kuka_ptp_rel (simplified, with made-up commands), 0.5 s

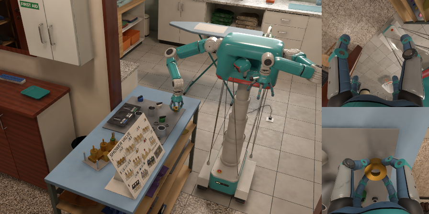R joints 5 69 -34 113 58 -75 -10, 298 -425 48, 0 -1 -100, 69 72 -1, 39, tips 0 -25 122, 26 0 122, 0 27 122, -26 0 122. L joints 87 49 -59 109 -79 102 -10, 396 140 391, 0 0 -100, 0 -100 0, 126, tips 0 73 123, 73 0 123, 0 -73 123, -73 0 123. Torso joints 563. Base. Camera 2136 225 1348, -77 -32 -55, -40 92 2

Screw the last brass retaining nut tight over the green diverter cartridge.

R: PTP_REL {A1 5.00, A2 12.06, A3 1.25, A4 -12.13, A5 17.67, A6 5.06, A7 -56.23}
R: GRIP(23.8)
